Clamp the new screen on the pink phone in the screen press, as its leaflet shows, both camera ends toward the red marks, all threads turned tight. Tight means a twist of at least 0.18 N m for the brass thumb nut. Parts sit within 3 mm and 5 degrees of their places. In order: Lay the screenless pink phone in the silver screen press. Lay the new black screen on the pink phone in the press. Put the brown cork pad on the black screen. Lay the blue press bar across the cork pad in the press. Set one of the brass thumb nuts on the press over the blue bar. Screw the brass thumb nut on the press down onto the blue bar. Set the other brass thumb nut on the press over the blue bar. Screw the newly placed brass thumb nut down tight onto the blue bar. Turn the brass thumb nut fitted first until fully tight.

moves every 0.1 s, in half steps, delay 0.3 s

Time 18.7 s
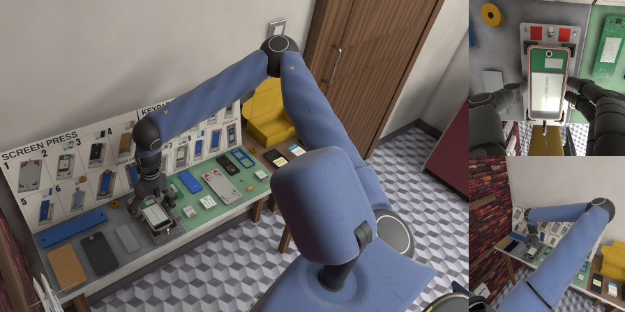C543 R452753449500600500580500560070t500453675i515546677m485545677e542623492

Rm500503501
Rm500503501
Rm500503501
Ri500502501
R501500498m500504500
R501492498
R501476498i500502500
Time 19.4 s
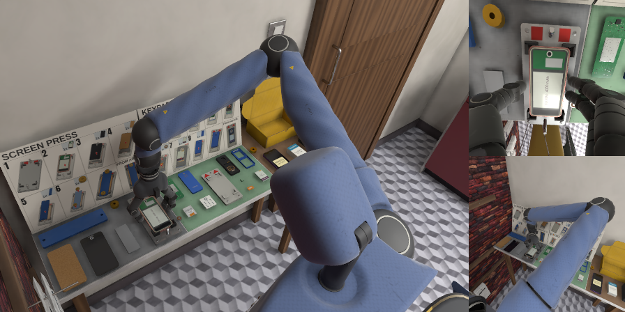C543 R452753449500600500580500560075t500450677i515549678m485548678e542623492

R497464492503500508500t500505495i500496496m500494495
R489462482509500524500i500495497m500489490
R481470470515500537500t500506493i500495496m500493495
R475480465519500546500t500504494i500494493m500496495e536502513
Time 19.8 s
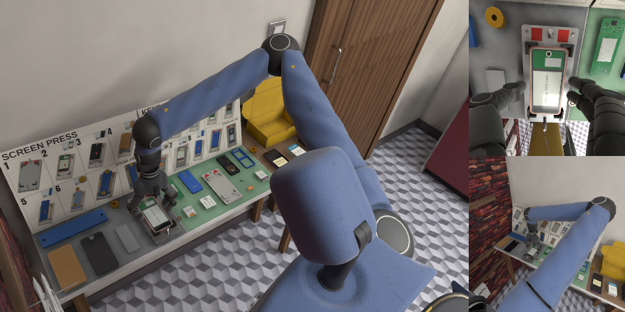C543 R452749448498600501580501559076t500451676i515549678m485550677e544621492

R467484455520500550500t500503499i500497499m500499501e519512511
R458486447520500553500t500501499i500498496m500498497e499518507
R446490434517500544500t500501502i500500501m500499500e460520494
R431498421510500528500t500504500i500496499m500497499e416516474
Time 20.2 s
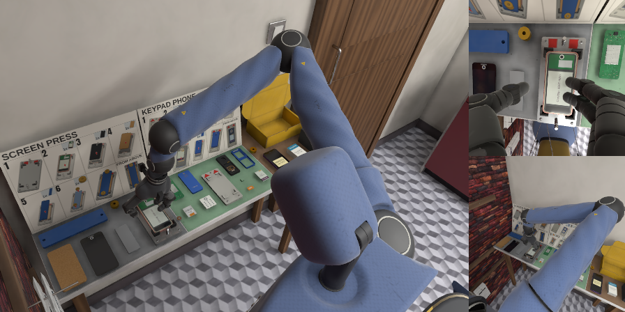C543 R446744442468594513578518561061t500458668i515541672m485541670e550620494

R421506415502500507500t500500499i500501500m500501500e388510455
R419512416495500485500t500502499i500498499m500498499e384500444
R429516430486500467500t500498498i500500497m500501499e396502443
R443518447483500456500t500500499i500499500m500499500e410508448
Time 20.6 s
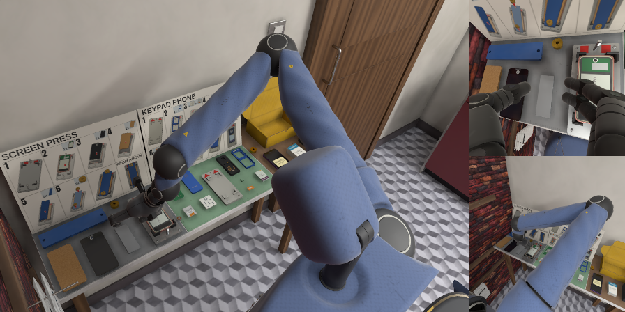C543 R432743427450585520573529562057t500460669i515540672m485539670e533622487

R456516459480500453500t500504499i500498500m500497500e419514450
R464516466480502453500t500499499i500501498m500501499
R470512474483502461500
R479508479488500471500
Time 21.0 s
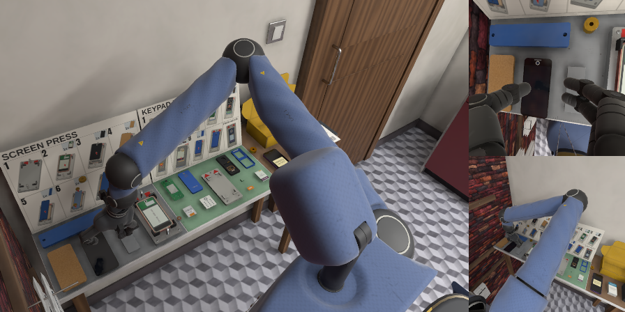C543 R420748415477597509579513560056t500460668i515539671m485538669e513622475

R488504487493500483500
R495502493498500493500
hold
hold
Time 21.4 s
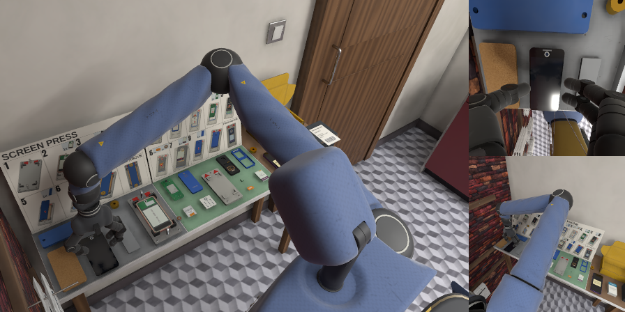C543 R416750410499600501581501559059t500459667i515540668m485540668e501625467

R500498497500500500500
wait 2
R500508497
R498516496500498500500
R497522497
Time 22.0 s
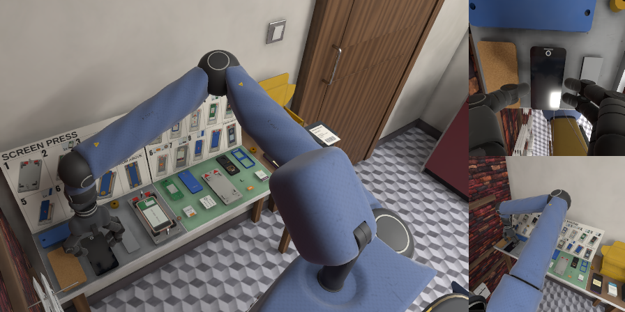C543 R416751410500600500581500559059t500459667i515540668m485540668e501626467

R497520497
R500520497
R501516498
R501510498
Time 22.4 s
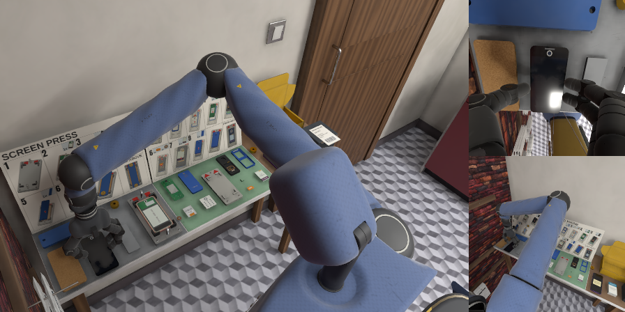C543 R415754410500600500581500559059t500459667i515540668m485540668e500628467

Ri500500501m500500501
Ri500494493m500495493
Rt500500501
Ri500495493m500495493
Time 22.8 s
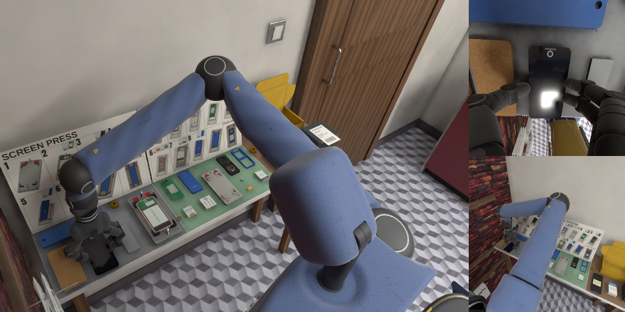C543 R415757410500600500581500559059t500458667i515540668m485540667e499630467

Rt500503499i500501502m500501502
Rt500506497i500501503m500500503
Rt500505498
Rt500505497i500497499m500497499
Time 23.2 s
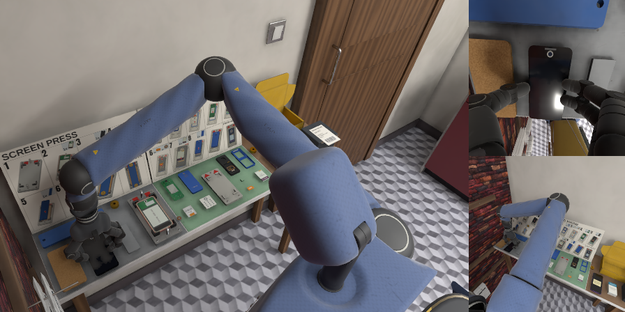C543 R415758410500600500581500559054t500458667i515534661m485534661e499630467

Rt500502498
Rt500502498i500498498m500498498
hold
Rt500500496i500500498m500500498
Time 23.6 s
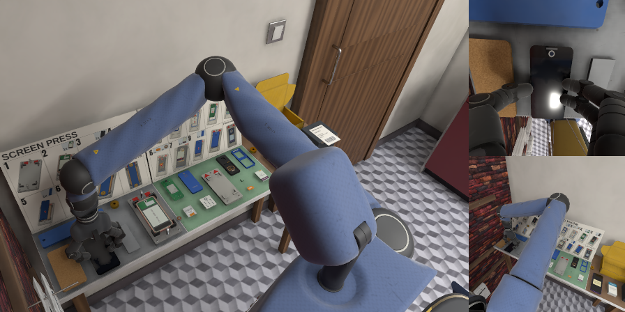C543 R416758410500600500581500559046t500465664i515534663m485534663e499630467

Rt500499499i500501500m500501500
Rt500499498i500501499m500501499
R503490500t500500499
R508474507t500501498i500500499m500500499
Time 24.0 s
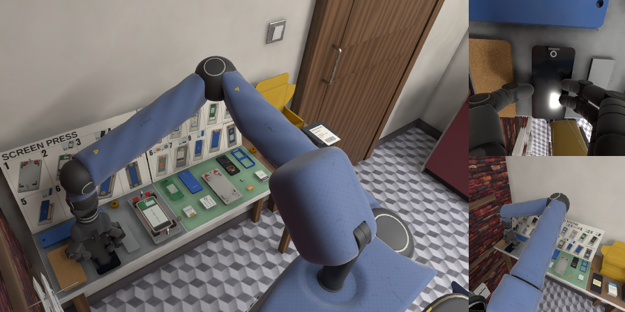C543 R416758410500600500581500559045t500465660i515533661m485533661e499630467

R524464524
R550464549t500500499
R570470569
R579476580e590478558
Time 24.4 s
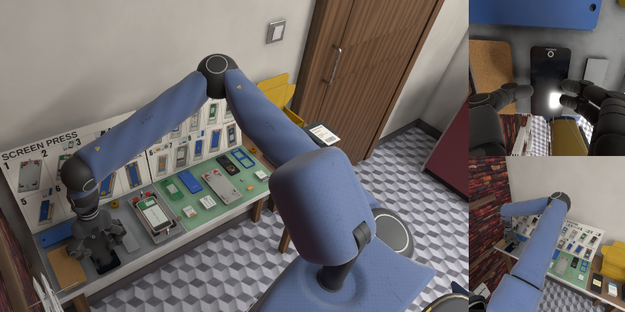C543 R418753412500600500581500559045t500465659i515533660m485533660e503627469

R583482584e594482556
R583486584e599488554
R582492582e595496549
R576500577e589500544
